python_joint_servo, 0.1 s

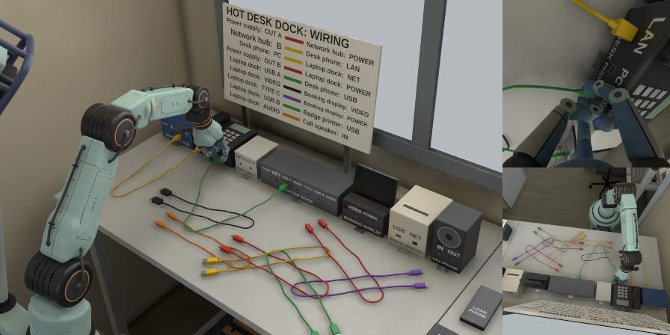R joints -10 22 76 -7 53 22, 624 93 47, 26 -1 -96, 95 -16 26, 21, tips 0 28 102, 12 -2 147, -15 2 148. Torso joints 41. Base. Camera -504 -1129 1179, 59 56 -58, 65 -75 -7
arm.servo_j([-0.182, 0.385, 1.329, -0.117, 0.929, 0.389])
arm.gripper.move(0.021)
arm.move_thumb(0.000, 0.028, 0.102)
arm.move_index(0.012, -0.002, 0.147)
arm.move_middle(-0.015, 0.002, 0.148)
torso.move(0.041)
base.move(0.000, 0.000, 0.000)

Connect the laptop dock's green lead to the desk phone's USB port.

arm.servo_j([-0.173, 0.377, 1.350, -0.099, 0.886, 0.330])
arm.gripper.move(0.018)
arm.move_index(-0.012, 0.003, 0.136)
arm.move_middle(0.011, 0.003, 0.136)
